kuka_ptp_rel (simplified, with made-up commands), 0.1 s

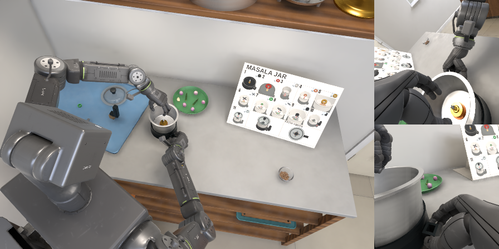R joints 29 5 -64 75 -11 -40 109, 525 131 24, 18 68 -71, 97 -25 0, 16, tips 13 23 104, 21 51 106, 5 52 105, -8 36 47, -18 35 43. L joints 80 55 -101 88 114 -43 -53, 532 222 135, 0 1 -100, -34 94 1, 40, tips 13 -13 105, 20 -66 106, 6 -66 105, -8 -34 55, -18 -32 50. Torso joints 796. Base. Camera 43 -269 1082, 45 31 -83, 62 -78 5

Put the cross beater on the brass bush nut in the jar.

R: PTP_REL {A1 -0.04, A2 -0.09, A3 0.01, A4 -0.31, A5 -0.14, A6 0.23, A7 0.09}
R: GRIP(1.2)
L: PTP_REL {A1 1.39, A2 0.92, A3 -2.05, A4 2.22, A5 -5.95, A6 2.12, A7 9.31}
L: GRIP(40.2)
SET_torso({t1 1.2})
